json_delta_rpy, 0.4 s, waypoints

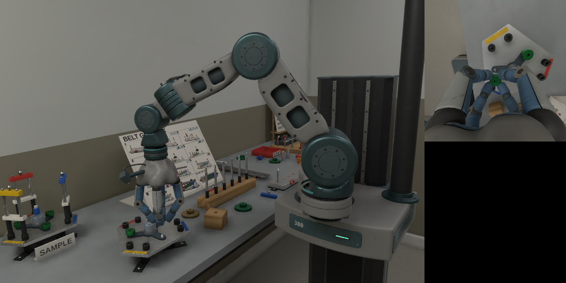R 388 -302 120, 0 0 -100, -71 -71 0, 20, tips 0 -20 157, 20 0 158, 0 20 157, -19 0 158. Base. Camera 901 335 492, -74 -64 -22, -65 76 -4

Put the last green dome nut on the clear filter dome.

{"arm": {"position": {"x": 0.0, "y": 0.0, "z": -20.0}, "grip": 0.03, "thumb": {"thumb_x": 0.0, "thumb_y": 9.0, "thumb_z": -4.0}, "index": {"index_x": -16.0, "index_y": -2.0, "index_z": -8.0}, "middle": {"middle_x": 1.0, "middle_y": -15.0, "middle_z": -7.0}, "ring": {"ring_x": 16.0, "ring_y": -2.0, "ring_z": -8.0}}, "base": {"forward": 0.5, "left": 0.0, "turn_left": 0.0}}
